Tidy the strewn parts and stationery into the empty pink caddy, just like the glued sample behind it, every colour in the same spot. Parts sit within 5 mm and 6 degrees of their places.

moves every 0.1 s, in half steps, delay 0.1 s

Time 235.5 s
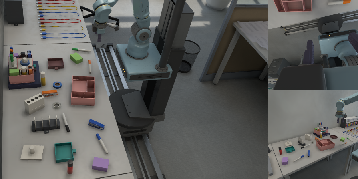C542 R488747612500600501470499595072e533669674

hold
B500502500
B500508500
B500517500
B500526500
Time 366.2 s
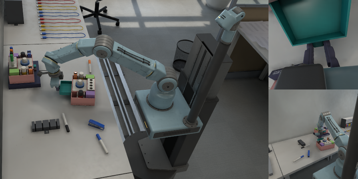C542 R440819583519598503510501401021e497723568

R568500507
R548500505
R525500503
hold
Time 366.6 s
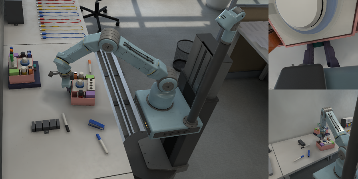C542 R455818584519598502510500401021e503712567

hold
hold
R500500500500500500510
R500500500500500500504
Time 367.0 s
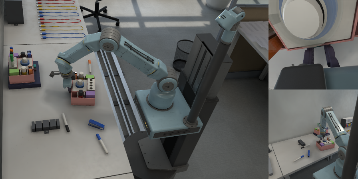C542 R455818584519598502510501401021e503712567

hold
hold
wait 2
R497478502500500500511
R495456503498498501500
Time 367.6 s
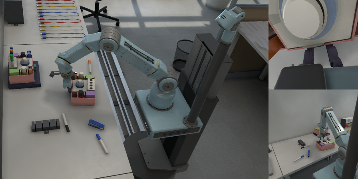C542 R455818584519598502510500401025e503712567

R497442507491490501500e520468525
R500438507483480499500e523466545
R504442510471466502500
R508452509461454505500
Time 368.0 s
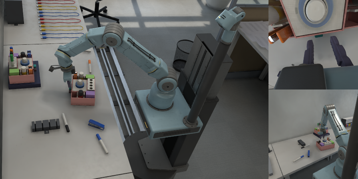C542 R455807586519598497518494402036e508706572

R514464515456450509500
R516474518454448512500
R519482523456450516500
R521490527459454518500
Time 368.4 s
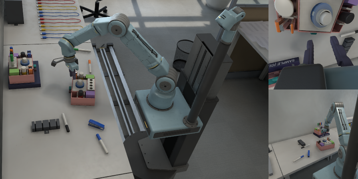C542 R457798588518594473553467422036e513702590

R519496523467464516500
R514496519476476510500
hold
R502500503497498502500
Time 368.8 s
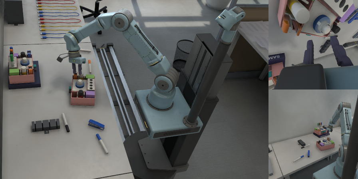C542 R461797593518587454575458450036e517703604

hold
hold
B500499500
B500491500
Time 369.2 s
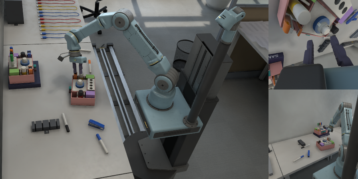C542 R461797594517587453576458450036e517703605

R500500500 B500478500
B500464500
B500453500
B500446500
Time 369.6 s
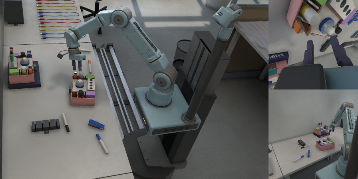C542 R458797604517587454576458450036e513703618

B500445500
B500449500
B500457500
B500469500
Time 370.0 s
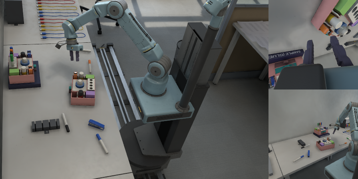C542 R451797626517587453576458450036e506703639

B500484500
hold
hold
hold
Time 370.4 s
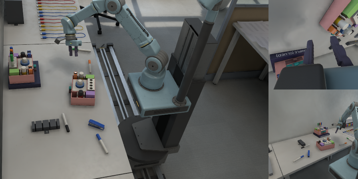C542 R449797632517587453576458450036e505703643

hold
hold
R508504514493494504500
R517510532485486510500
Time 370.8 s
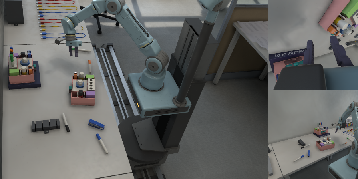C542 R450797632517587453576458451036e505703644

R529518555477476517500
R537526567471470521500
R539530574466468526500
R539534574466468528500
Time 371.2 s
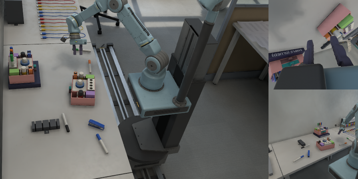C542 R457801644516579440589462474036e510710662

R539536570466468528500
R540538567465470531500
R540544560466474533500
R538546549468476532500e538580580
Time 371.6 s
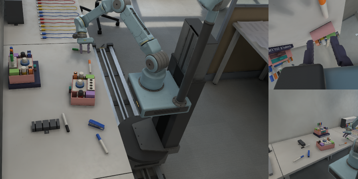C542 R465809659515564425598481503036e517725681

R527540528474482526500
R518530506483488518500
R508516497492494510500
hold
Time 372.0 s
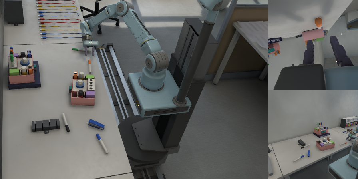C542 R471817664515553417598500517036e521735690

R500500500
hold
hold
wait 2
R501500497
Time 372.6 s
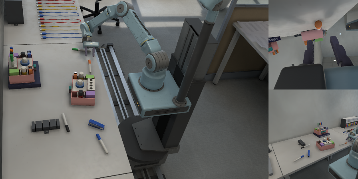C542 R471817664515553416599500517036e522735690

hold
hold
hold
R508516483
R515532467
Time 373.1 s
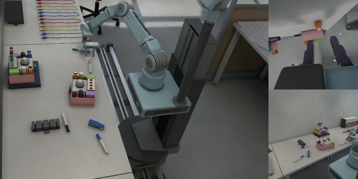C542 R471817663515553416599500517036e522735690

R516538462
R512534467
R509522476
R504512488
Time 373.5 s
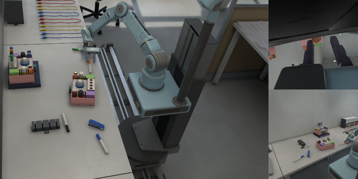C542 R474825655515553416599500517036e520737690

R502504496
hold
hold
R500500500500500500464
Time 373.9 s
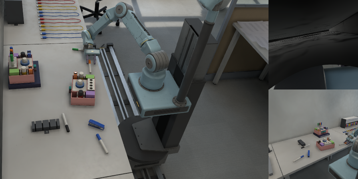C542 R474826654514553416599500517036e520737690

hold
hold
hold
hold
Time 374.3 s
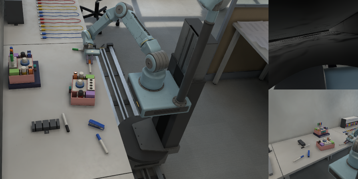C542 R474826654515553416599500517015e520737690

hold
hold
hold
R500486500
R501470497503500501500
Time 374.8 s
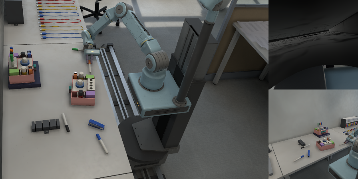C542 R474825654514553416599500517014e520736690

R501448487515500505500
R503430475529498508500e522396460
R506418456538498512500e530374442
R509414443543498513500e528362417
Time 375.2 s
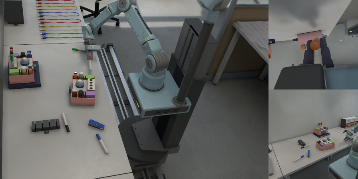C542 R475811649511568428598503518014e525716681

R510414430545498512500e526364394
R510420425542498511500
R511424420545496512500
R512428417548496513500
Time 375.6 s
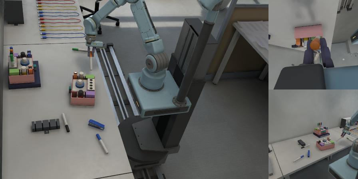C542 R477795635506587451598505521014e529694663

R510436414547498511500
R512438410547498511500e547436372
R512448410545496512500e546456400
R513458414542496511500e537472423
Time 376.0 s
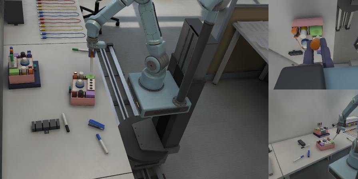C542 R479781616498599485597506525014e538676633

R512466413543498509500e519486439
R512474410543498509500e500496451
R512484410544498510500e475506459
R510504411546498509500e438522461
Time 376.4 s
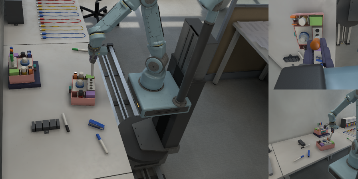C542 R482774597491598518595504530014e543672618

R510518414549498510500e412538453
R505530440540498511500e420540451
R502532473526500507500
R500520493514500503500
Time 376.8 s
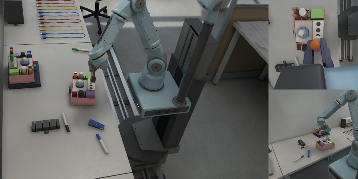C542 R484779582483587547595501533014e528678609

R499508498
R501500502
hold
hold
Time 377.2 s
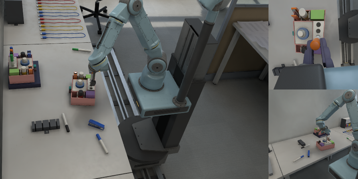C542 R483780581482585550595500533014e524680605

R500508500
R498516501
R498520501
R500520500
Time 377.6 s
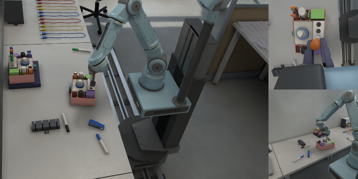C542 R483783581482585550595500533014e522682605

R502530499
R500540500
R498544501
R500542500
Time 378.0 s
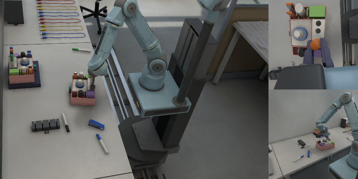C542 R483791581483585550595500532014e517686603

R502532499
R500518500
R500508500
hold
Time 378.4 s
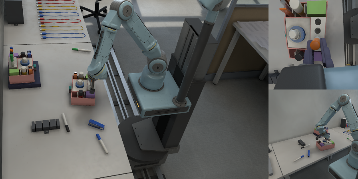C542 R483796581483585550595500533014e513688602

hold
R500502500497500499510
R500502500497500499507
hold
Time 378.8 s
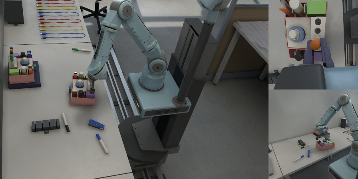C542 R484796581483585550595500533021e513688602

R500500500500500500500
hold
hold
R502488492500500500514
R505474485e513490501
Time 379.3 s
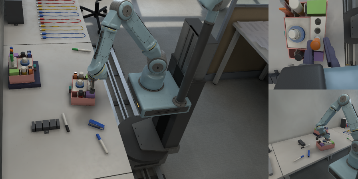C542 R484796581483585550595500532022e514688602

R507462477
R504460469
R493468440499498498500
R479486414496496498500
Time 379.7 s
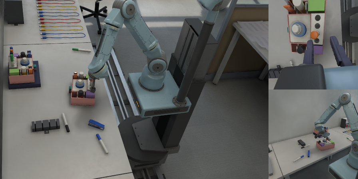C542 R484788575482585549595500533036e517686599

R463510396496496498500
R455528382494496499500e444564433
R450540378494496499500e443576427
R448546379494496499500e449582419
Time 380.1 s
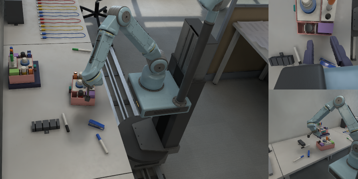C542 R476791551483587546594500535036e507698585

R449552384494496499500
R448558386493496497500
R447566389493496497500
R452568400494494499500
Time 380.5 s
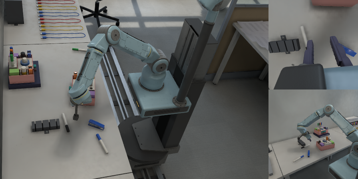C542 R464802525484589542593499538036e500718566

R465562432
R478550464496496500500
R490526487
R496508498498500501500
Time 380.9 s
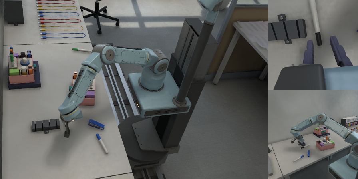C542 R458814513484590539592499540036e498731558

hold
hold
R499522510e489512509
R501544521e481520514
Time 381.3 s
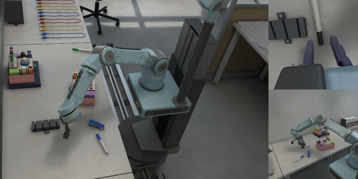C542 R458815513483590539592500540036e497732558

R500552523
R499544517
R499530510
R501516506
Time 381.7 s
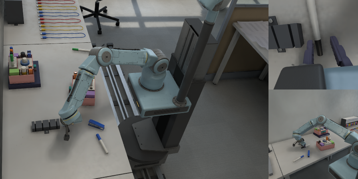C542 R458825517483591539592500540036e495735560

R502506503
hold
hold
hold
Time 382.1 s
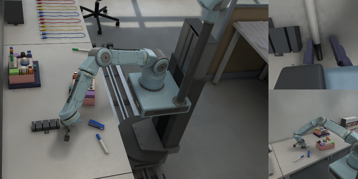C542 R458827518483591539592500540036e494736560

R500500500500500500464
hold
hold
hold
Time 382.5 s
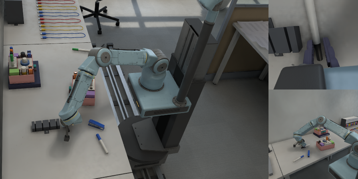C542 R458827518483591539592500540015e494736561

hold
hold
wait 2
R500486500
R501470502
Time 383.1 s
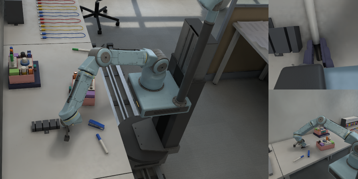C542 R458826518483591539592500540014e494735561

R504444514
R507420531e510432539
R516404552e513416558
R521400567e519406568
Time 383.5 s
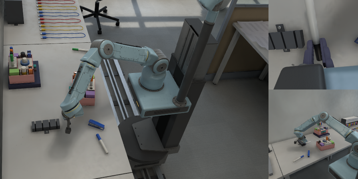C542 R460810524483591539592500540014e496722568

R524400580e528402575
R524406584e536408577
R526410590e543410584
R528416591494502499500e551414589
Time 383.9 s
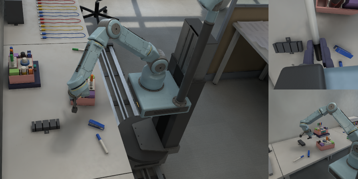C542 R465789542483591539592500540014e504701586

R527430585474504495500e567410600
R527444577453506492500e583412606
R524456565447506491500e584428596
R522464557447506491500e576446584
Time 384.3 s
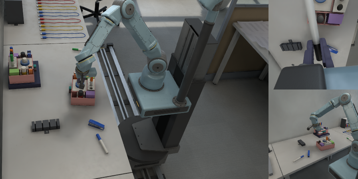C542 R471776559488599512593507536014e520683607

R520472551449508490500e566460576
R519476549450508488500e555474569
R515480547450506488500e543486570
R516486549448506488500e532496574
